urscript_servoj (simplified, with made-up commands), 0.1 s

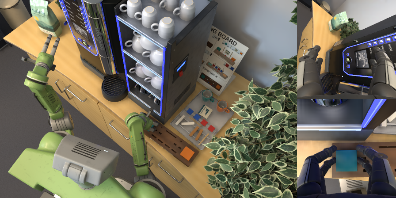R joints -38 -16 64 76 112 130 -97, 492 17 44, 46 -8 -88, -18 -98 0, 47, tips 18 -32 147, 18 32 147, -18 34 147, -18 -35 147. L joints 49 12 80 83 137 144 -89, 443 524 440, 74 50 -44, 60 -20 78, 126, tips 18 74 147, 18 -74 147, -18 -74 147, -18 74 147. Torso joints 638. Base. Camera -19 -275 1493, 39 23 -89, 47 -88 -2
right: servoj([-0.6693, -0.2817, 1.1170, 1.3252, 1.9565, 2.2645, -1.6908])
right: rq_move(160)
right: set_thumb([0.018, -0.032, 0.147])
right: set_index([0.018, 0.032, 0.147])
right: set_middle([-0.018, 0.034, 0.147])
right: set_ring([-0.018, -0.035, 0.147])
left: servoj([0.8533, 0.2062, 1.3989, 1.4466, 2.3918, 2.5211, -1.5489])
left: rq_move(0)
left: set_thumb([0.018, 0.074, 0.147])
left: set_index([0.018, -0.074, 0.147])
left: set_middle([-0.018, -0.074, 0.147])
left: set_ring([-0.018, 0.074, 0.147])
set_torso([0.638])
set_base([0.000, 0.000, 0.0000])

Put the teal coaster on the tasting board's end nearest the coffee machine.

right: servoj([-0.6672, -0.2812, 1.1066, 1.3303, 1.9670, 2.2523, -1.6817])
right: rq_move(159)
right: set_index([0.018, 0.032, 0.146])
right: set_middle([-0.018, 0.011, 0.141])
right: set_ring([-0.018, -0.009, 0.140])
left: servoj([0.8515, 0.2076, 1.3975, 1.4454, 2.3911, 2.5195, -1.5480])
